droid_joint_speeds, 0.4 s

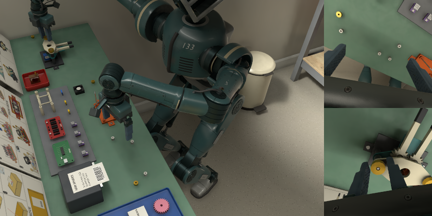R joints -20 106 16 78 -74 89 156, 396 -580 908, 1 0 -100, -29 96 0, 31. L joints 109 28 -89 79 -75 103 -127, 508 134 991, 0 0 -100, 0 -100 0, 110. Torso joints 259. Base. Camera 898 772 1839, -47 -51 -72, -75 66 2

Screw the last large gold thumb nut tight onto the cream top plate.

[-0.06, -0.04, 0.11, -0.01, -0.04, 0.05, -1.88, 0.72, 0.00, 0.00, 0.00, 0.00, 0.00, 0.00, 0.00, 0.00, 0.001, 0.000, 0.000, 0.000]
